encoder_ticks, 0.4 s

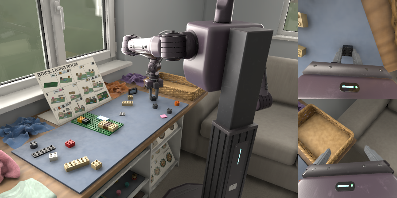R joints -22 4 10 135 -1 -73 11, 451 -316 156, 65 -18 -74, -26 -96 1, 110. L joints 81 15 -106 71 -70 -2 -38, 520 63 35, 0 0 -100, -9 -100 0, 31. Torso joints 728. Base. Camera -782 768 683, 81 -42 -41, -45 -89 3
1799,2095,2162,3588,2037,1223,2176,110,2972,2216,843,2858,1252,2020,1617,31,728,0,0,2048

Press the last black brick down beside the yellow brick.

1799,2094,2163,3589,2035,1223,2177,110,3029,2367,861,3004,1211,2026,1931,0,728,0,0,2048
